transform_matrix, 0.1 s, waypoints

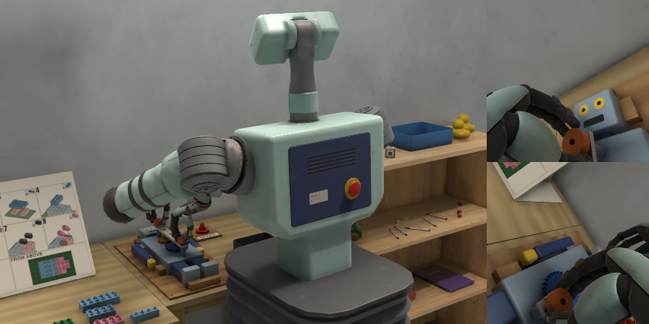R 394 112 101, 0 0 -100, 96 27 0, 20, tips 13 24 104, 20 57 105, 5 57 105. L 561 101 102, 0 0 -100, -93 -38 0, 27, tips 11 -19 104, 20 -58 105, 5 -59 105. Base. Camera -1023 862 754, 80 -54 -27, -56 -83 -2
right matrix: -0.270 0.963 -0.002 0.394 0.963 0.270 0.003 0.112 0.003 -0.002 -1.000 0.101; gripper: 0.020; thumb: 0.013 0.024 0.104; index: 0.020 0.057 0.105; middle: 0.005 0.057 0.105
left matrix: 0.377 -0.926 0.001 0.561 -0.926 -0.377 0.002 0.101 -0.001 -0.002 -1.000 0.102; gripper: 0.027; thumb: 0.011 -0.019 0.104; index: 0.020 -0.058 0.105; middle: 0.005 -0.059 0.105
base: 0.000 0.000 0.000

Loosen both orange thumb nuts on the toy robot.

right matrix: -0.879 0.477 -0.003 0.394 0.477 0.879 -0.005 0.112 0.000 -0.006 -1.000 0.101; gripper: 0.005; thumb: 0.014 0.041 0.099; index: 0.019 0.047 0.102; middle: 0.005 0.048 0.102
left matrix: -0.421 -0.907 -0.010 0.561 -0.907 0.421 -0.001 0.102 0.005 0.009 -1.000 0.102; gripper: 0.032; thumb: 0.012 -0.017 0.104; index: 0.020 -0.061 0.105; middle: 0.005 -0.061 0.105
